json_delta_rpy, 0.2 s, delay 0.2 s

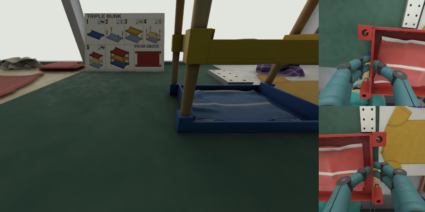R 434 -313 292, 0 0 -100, 3 -100 0, 0, tips 0 -8 145, 12 9 146, -12 8 146. L 430 -59 290, 0 0 -100, 2 -100 0, 0, tips 0 8 145, 12 -8 146, -12 -8 146. Base. Head 0 32. Camera 187 0 147, 85 0 -53, 0 -100 0

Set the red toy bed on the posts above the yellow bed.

{"right": {"position": {"x": 0.0, "y": 0.4, "z": -3.6}}, "left": {"position": {"x": 0.3, "y": -0.1, "z": -3.5}}}
